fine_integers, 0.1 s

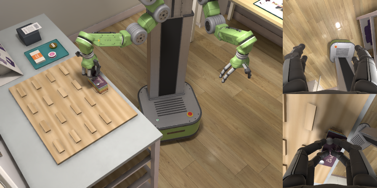R 206 -527 84, 0 0 -100, -73 68 0, 15, tips 18 -15 146, 18 15 146, -18 9 144, -18 -9 144. L 394 235 98, 0 0 -100, 0 -100 0, 126, tips 18 74 147, 18 -74 147, -18 -74 147, -18 74 147. Base. Camera 1410 -466 1285, -64 11 -76, 20 98 -2
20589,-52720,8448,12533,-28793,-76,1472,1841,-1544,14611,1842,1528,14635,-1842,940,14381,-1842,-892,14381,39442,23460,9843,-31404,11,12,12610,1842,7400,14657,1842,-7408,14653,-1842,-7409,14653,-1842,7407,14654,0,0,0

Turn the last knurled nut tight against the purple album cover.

21002,-53467,8471,5071,-30993,-89,31,1845,-1143,14490,1842,890,14403,-1842,959,14387,-1842,-959,14373,39436,23459,9846,-31404,11,1,12610,1842,7401,14657,1842,-7409,14653,-1842,-7409,14653,-1842,7409,14653,-3,0,1
